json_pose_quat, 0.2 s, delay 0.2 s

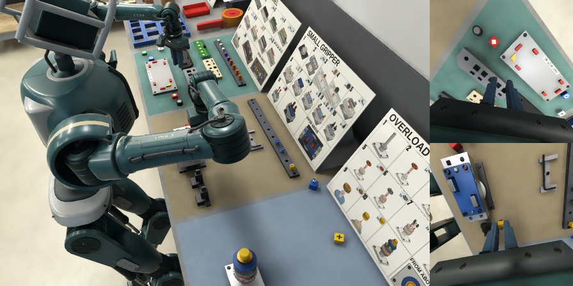R 356 -37 126, 1 0 -100, 100 1 1, 12. L 350 447 109, 0 0 -100, -52 86 0, 20. Base. Camera 200 -889 938, 14 71 -69, 96 -26 -7
{"right": {"position": [0.356, -0.037, 0.126], "rotation": [0.001, 0.704, 0.711, 0.002], "gripper": 0.012}, "left": {"position": [0.350, 0.447, 0.109], "rotation": [0.000, -0.269, 0.963, 0.000], "gripper": 0.020}, "base": [0.000, 0.000, 0.000]}

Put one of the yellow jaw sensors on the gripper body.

{"right": {"position": [0.305, -0.023, 0.108], "rotation": [-0.001, 0.704, 0.710, 0.000], "gripper": 0.000}, "left": {"position": [0.350, 0.448, 0.109]}}
